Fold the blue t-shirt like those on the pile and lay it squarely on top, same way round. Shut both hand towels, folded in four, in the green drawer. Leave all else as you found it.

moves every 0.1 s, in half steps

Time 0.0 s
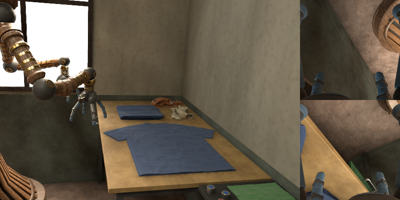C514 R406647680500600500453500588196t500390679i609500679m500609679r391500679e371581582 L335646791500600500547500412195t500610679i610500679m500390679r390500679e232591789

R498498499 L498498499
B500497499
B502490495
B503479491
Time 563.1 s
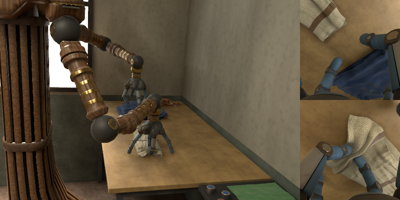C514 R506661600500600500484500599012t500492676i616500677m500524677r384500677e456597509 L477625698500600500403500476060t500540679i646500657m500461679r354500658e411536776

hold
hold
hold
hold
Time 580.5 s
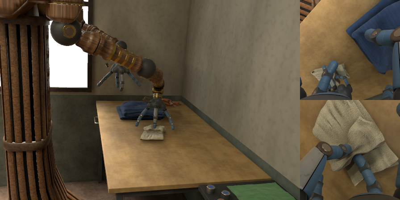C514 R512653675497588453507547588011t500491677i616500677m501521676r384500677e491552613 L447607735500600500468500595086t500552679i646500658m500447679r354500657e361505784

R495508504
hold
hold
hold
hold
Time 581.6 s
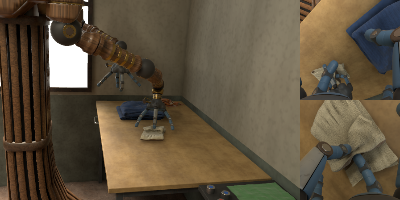C514 R512654676497588453506547588011t500491677i616500677m501521676r384500677e490552615 L447607734500600500468500595086t500552679i646500658m500447679r354500657e361505784

R498496496503500500500t500482502i514500492m499511501r486500492
R500496497504500501500t500458502i517500491m499531503r480500488
R500496497504500501500t500455501i521500487m499538503r474500482
R498494499504500501500i519500487
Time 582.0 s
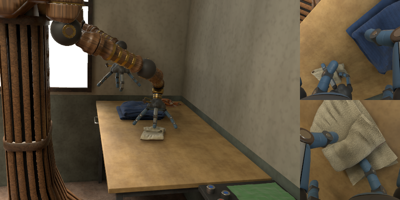C514 R512653676497589455506545589082t500449679i636500666m500550679r362500663e492552612 L447607734500600500468500595086t500552679i646500658m500447679r354500657e361505784

Rt500485499i513500490r489500492
R498494499503502500500i508500493r496500496
R496494499506502499500
R498494499506500499500
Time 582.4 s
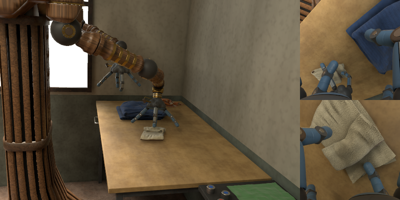C514 R512652676497591458507542590100t500441679i644500659m500560679r355500658e493552610 L447607735500600500468500595086t500552679i646500658m500447679r354500657e361505784

R498494499504500501500i502500498
R498492499504500501500i503500497r499500500
R498492499506500499500r500500501
R498492499506500499500r500500501
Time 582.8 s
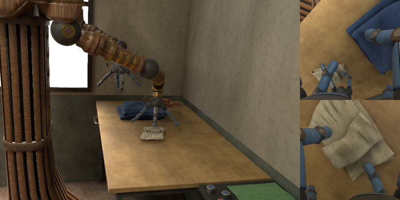C514 R512651677497592461507539592100t500440679i644500660m500560679r353500657e495552607 L447607734500600500468500595086t500552679i646500658m500447679r354500657e361505784

R498492499504500501500
R498492499504500501500
R498492499504500501500
R498492499506500499500
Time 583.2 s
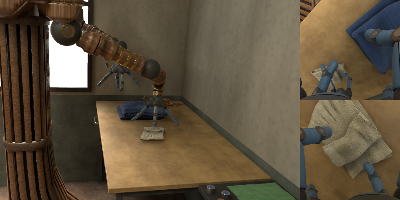C514 R512650677497593464507536593100t500440679i643500660m500560679r355500658e497551605 L447607734500600500468500595086t500552679i646500658m500447679r354500657e361505784

R498492499
R498492499503500500500e503490500
R498490499504500501500
R500490500504500501500
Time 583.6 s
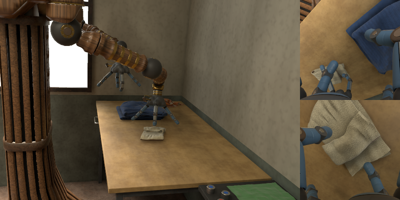C514 R512649678497594467507533594100t500440679i643500660m500560679r355500658e499550602 L447607734500600500468500595086t500552679i646500658m500447679r354500657e361505784

R500490500503500500500
R498492499503500500500
R498492499503500500500
R498494499503500500500
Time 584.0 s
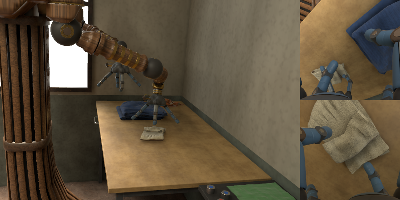C514 R512647678498595469507531595100t500440679i643500660m500560679r355500658e500549601 L447607734500600500468500595086t500552679i646500658m500447679r354500657e361505784

hold
hold
hold
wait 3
R499496494506500499500
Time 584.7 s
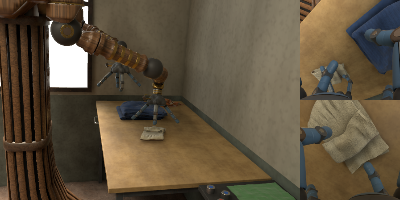C514 R512647678498595470507530595100t500440679i643500660m500560679r355500658e500549601 L447607734500600500468500595086t500552679i646500658m500447679r354500657e361505784

R500492493510500500500
R501490491513500499500
R501490491513502499500
R499492492514502500500
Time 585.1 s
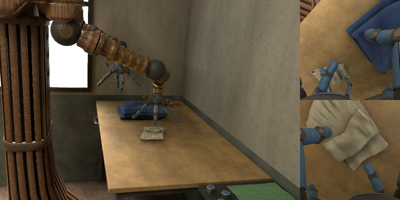C514 R513646677498598479508521597100t500440679i643500660m500560679r355500658e503550593 L447607734500600500468500595086t500552679i646500658m500447679r354500657e361505784

R499492492516500499500
R501494491516500499500
R500494490516500499500
R500494490517500500500
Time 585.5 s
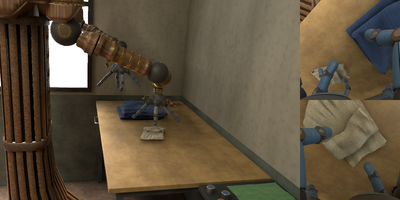C514 R513645676500600490507510599100t500440679i643500660m500560679r355500658e506551582 L447607734500600500468500595086t500552679i646500658m500447679r354500657e361505784

R499496492517502500500e508506457
R500496490518502498500
R500496490518500498500
R499498492517500500500
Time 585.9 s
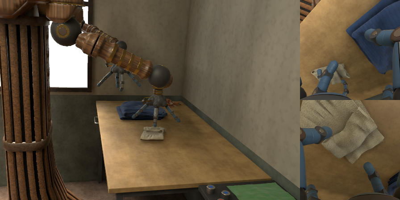C514 R513644675500600502508498600100t500440679i643500660m500560679r355500658e507553571 L447607734500600500468500595086t500552679i646500658m500447679r354500657e361505784

R500498493517502500500
R500498490518502498500
R499502492517500497500
R499508492516500499500
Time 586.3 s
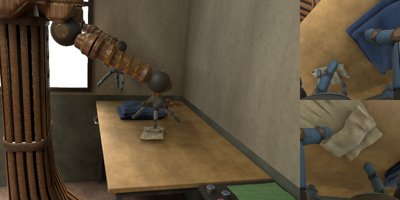C514 R514644674502599515509485598100t500440679i643500660m500560679r355500658e506557561 L447607734500600500468500595086t500552679i646500658m500447679r354500657e361505784

R499514492516500499500
R497522490516500499500
R499524492513500499500
R497524493513500499500e486522475
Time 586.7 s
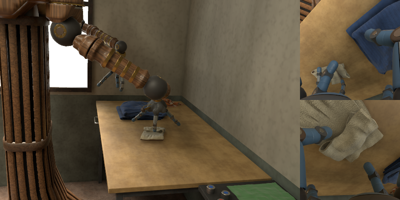C514 R514649674502597525509475596100t500440679i643500660m500560679r355500658e504563553 L447607734500600500468500595086t500552679i646500658m500447679r354500657e361505784

R497522493513500499500e487518476
R498514496
R498504496
hold
hold
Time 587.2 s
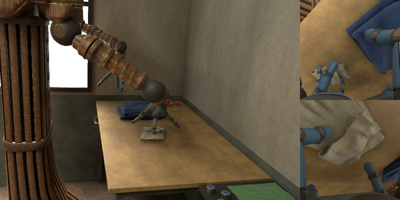C514 R513652673503595531508469595100t500440679i643500660m500560679r355500658e502565549 L447607734500600500468500595086t500552679i646500658m500447679r354500657e361505784

R499500502
R501502506
R500504507
R499502509
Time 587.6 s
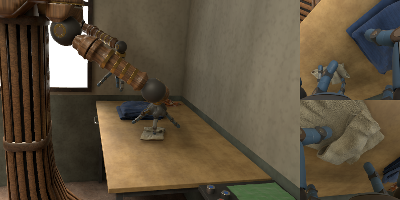C514 R514653675502595531508469595100t500440679i643500660m500560679r355500658e502566551 L447607734500600500468500595086t500552679i646500658m500447679r354500657e361505784

R500500510
R500498510
R499498512501500498500
R499498512
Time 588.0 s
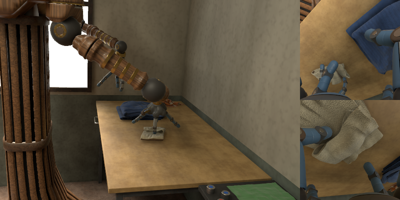C514 R514653677503595531508469595101t500440679i643500660m500560679r355500658e502566553 L447607734500600500468500595086t500552679i646500658m500447679r354500657e361505784

R499498512
R501498513
R500498514
R500498514
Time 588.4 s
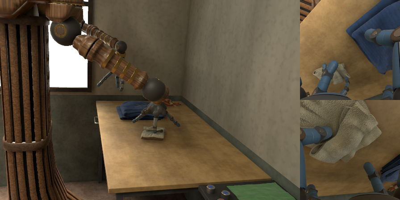C514 R514653681503595531508469595101t500440679i643500660m500560679r355500658e502566557 L447607734500600500468500595086t500552679i646500658m500447679r354500657e361505784

R499496512
R499494512
R501492513
R501492513
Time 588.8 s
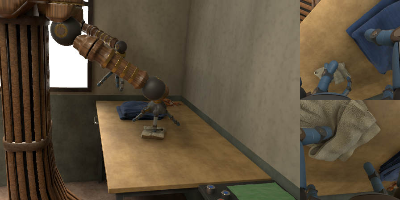C514 R514652684503595531508469595101t500440679i643500660m500560679r355500658e502565560 L447607734500600500468500595086t500552679i646500658m500447679r354500657e361505784

R501492513
R499492512
R499492512500500500500
R499492512
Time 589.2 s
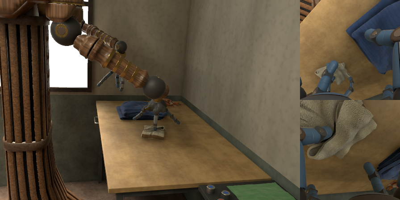C514 R515651687503595531508469595101t500440679i643500660m500560679r355500658e502565563 L447607734500600500468500595086t500552679i646500658m500447679r354500657e361505784

R500492510497500500500
R500492510e506486523
R499492512
R500492510498500499500
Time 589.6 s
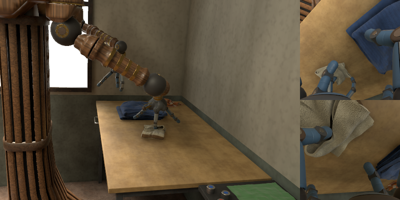C514 R515650690502596529508471595101t500440679i643500660m500560679r355500658e503563567 L447607734500600500468500595086t500552679i646500658m500447679r354500657e361505784

R500490507
R500490507
R500492507500500500500
R498494506497500500500
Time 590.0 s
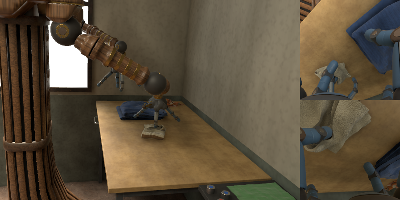C514 R515648692503596528508472596101t500440679i643500660m500560679r355500658e503561569 L447607734500600500468500595086t500552679i646500658m500447679r354500657e361505784

R498496503
R498498499500500500500
hold
hold
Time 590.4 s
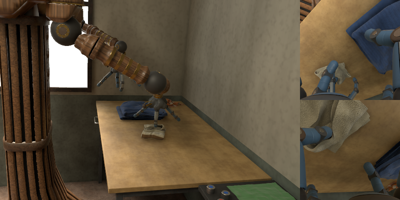C514 R515648693502596527508473596101t500440679i643500660m500560679r355500658e503561571 L447607735500600500468500595086t500552679i646500658m500447679r354500657e361505784

hold
R498498499
R499498504
R499498509
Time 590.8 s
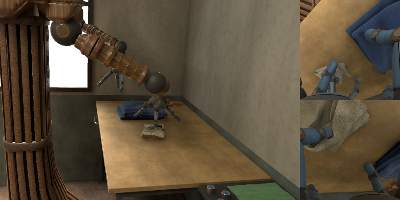C514 R515648693502596527508472596101t500440679i643500660m500560679r355500658e503561571 L447607734500600500468500595086t500552679i646500658m500447679r354500657e361505784

R499498512497500500500
R498498513
R500498514498500499500
R500498514498500499500
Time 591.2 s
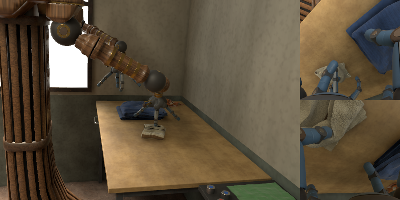C514 R515648697502597525508474596101t500440679i643500660m500560679r355500658e503560576 L447607735500600500468500595086t500552679i646500658m500447679r354500657e361505784

R501498516497500500500
R499500516497500500500
R499500516
R500500517498500499500
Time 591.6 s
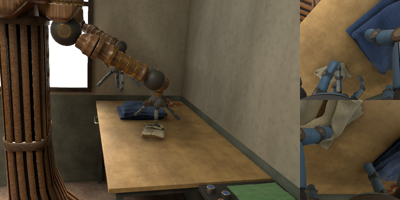C514 R516648701502597524508476597101t500440679i643500660m500560679r355500658e502559581 L447607734500600500468500595086t500552679i646500658m500447679r354500657e361505784

R502500518
R502502518497500500500
R500502517
R499500519498500499500e495488535
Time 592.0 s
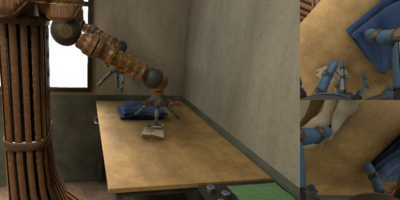C514 R516649705501598522508478597101t500440679i643500660m500560679r355500658e500559588 L447607734500600500468500595086t500552679i646500658m500447679r354500657e361505784

R500498517498500499500
R500496517498500499500
R499498516497500500500
R499498516
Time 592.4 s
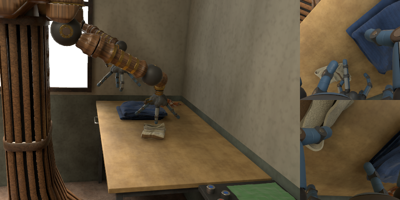C514 R516649710501598519508480598101t500440679i643500660m500560679r355500658e499556594 L447607734500600500468500595086t500552679i646500658m500447679r354500657e361505784

R501498516498500499500
R501498516
R501496513
R499496512498500499500
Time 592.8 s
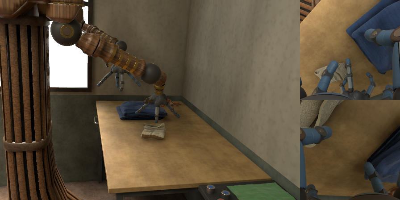C514 R517649713502598519508481598101t500440679i643500660m500560679r355500658e497556599 L447607734500600500468500595086t500552679i646500658m500447679r354500657e361505784

R499498512
R499498512
R498498506500500500500
hold
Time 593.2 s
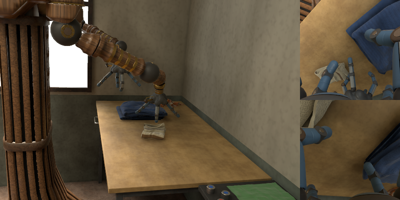C514 R517649716502598518508482598101t500440679i643500660m500560679r355500658e496555603 L447607735500600500468500595086t500552679i646500658m500447679r354500657e361505784

hold
R496488492
R492478487
R491474484503500500500
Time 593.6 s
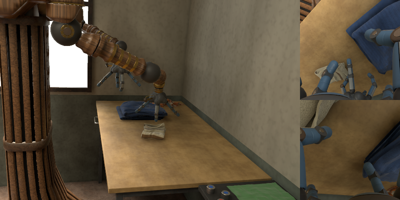C514 R516647715502598518508482598101t500440679i643500660m500560679r355500658e497555601 L447607734500600500468500595086t500552679i646500658m500447679r354500657e361505784

R490474483
R488476482502500501500
R487480481503500502500e511494481
R486488478
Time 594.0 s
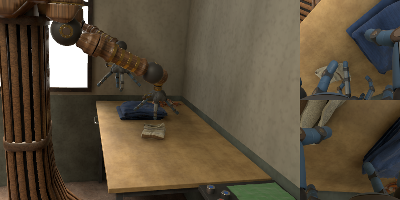C514 R514642711502598520509480598101t500440679i643500660m500560679r355500658e500554595 L447607734500600500468500595086t500552679i646500658m500447679r354500657e361505784

R486492475503500500500
R483496471
R483498469502500501500
R481502467502500501500
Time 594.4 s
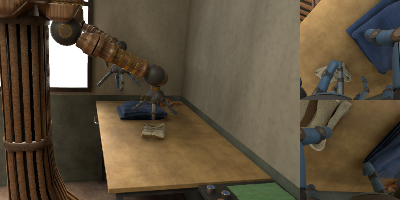C514 R511642706502598522509478597101t500440679i643500660m500560679r355500658e502555587 L447607734500600500468500595086t500552679i646500658m500447679r354500657e361505784

R481504465503500500500
R482504466503500500500
R485504470
R488506475502500501500e504504481
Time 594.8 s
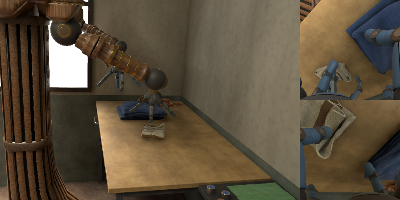C514 R507643698502597524509476597101t500440679i643500660m500560679r355500658e503558579 L447607734500600500468500595086t500552679i646500658m500447679r354500657e361505784

R491508481
R493512485
R495518487
R496524488
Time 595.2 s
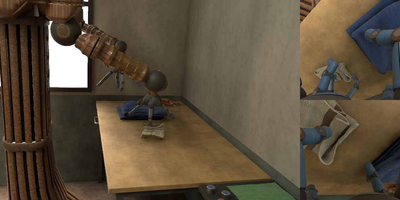C514 R506647696502597524509476597101t500440679i643500660m500560679r355500658e503560576 L447607735500600500468500595086t500552679i646500658m500447679r354500657e361505784

R497526490
R497526493
R498524496
R499514502
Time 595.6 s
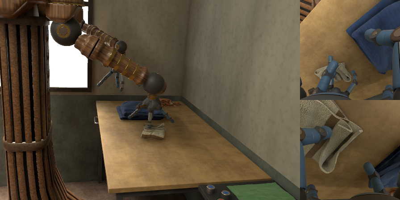C514 R506653695502597524509476597101t500440679i643500660m500560679r355500658e502563575 L447607734500600500468500595086t500552679i646500658m500447679r354500657e361505784

R501504506
R501498508
R498498510
R498498510
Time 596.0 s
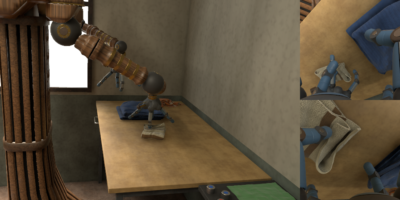C514 R506653697502597524509476597101t500440679i643500660m500560679r355500658e501563578 L447607734500600500468500595086t500552679i646500658m500447679r354500657e361505784

R499500512
R502500511
R499500512
R498500513e498492523
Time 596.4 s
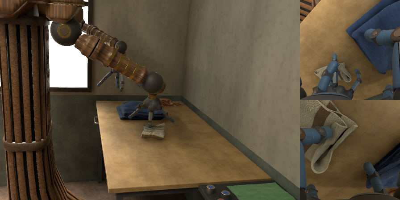C514 R506653701502597524509476597101t500440679i643500660m500560679r355500658e500563581 L447607734500600500468500595086t500552679i646500658m500447679r354500657e361505784

R500500514
R501498513498500499500
R499498512
R501498513
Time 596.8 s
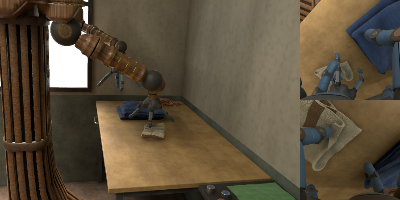C514 R507654704502597523509477597101t500440679i643500660m500560679r355500658e500562585 L447607734500600500468500595086t500552679i646500658m500447679r354500657e361505784

R501500513500500500500
R499500512
R499498512497500500500
R500498510
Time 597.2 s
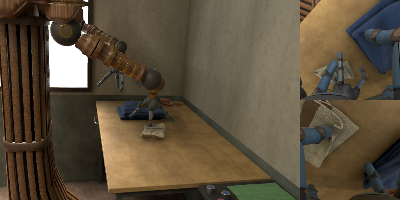C514 R507654707501598521509479597101t500440679i643500660m500560679r355500658e499561590 L447607734500600500468500595086t500552679i646500658m500447679r354500657e361505784

R499500512
R499500509
R500500507
hold
